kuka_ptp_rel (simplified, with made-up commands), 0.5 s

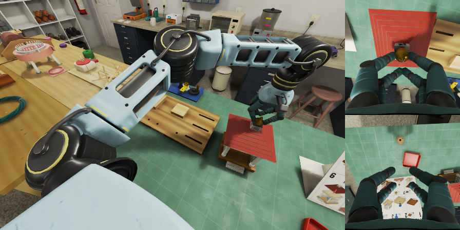R joints 146 80 -121 112 -71 109 114, 379 -369 320, 0 0 -100, -17 99 0, 26, tips 19 -22 131, 19 21 131, -19 22 131, -19 -21 131. L joints 108 10 -106 62 -69 88 161, 556 44 234, 0 0 -100, -37 93 0, 19, tips 19 16 130, 19 -18 131, -19 -5 128, -19 5 128. Torso joints 751. Base. Camera 112 53 590, 49 46 -74, 68 -73 0

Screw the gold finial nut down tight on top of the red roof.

R: GRIP(26.0)
L: PTP_REL {A1 -1.55, A2 -1.69, A3 2.37, A4 -2.12, A5 -2.00, A6 1.31, A7 -27.81}
L: GRIP(4.1)
